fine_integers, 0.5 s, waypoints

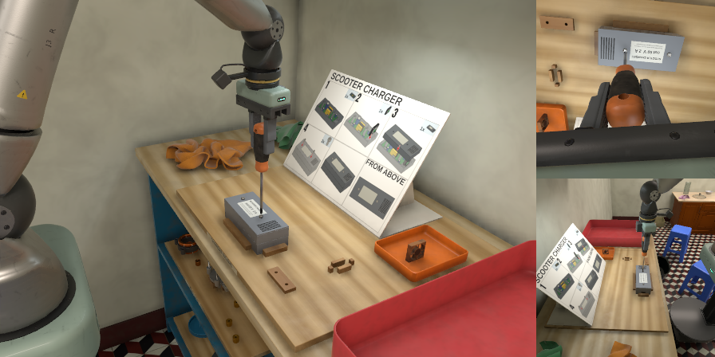R 508 125 1034, 0 0 -100, -18 98 0, 32. Camera 119 -633 1391, 42 79 -45, 88 -47 1
50830,12487,103416,-2835,31257,47,3153

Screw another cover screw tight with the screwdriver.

50533,12768,103406,-18562,25368,-45,2185
